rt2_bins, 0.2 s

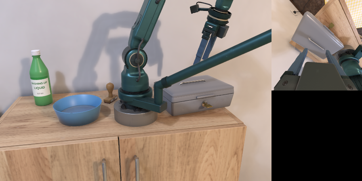R 202 -139 175, 8 32 -94, -100 2 -8, 64. Camera -577 -439 360, 75 57 -34, 60 -80 -3

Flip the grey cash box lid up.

0 127 109 113 125 113 171 50
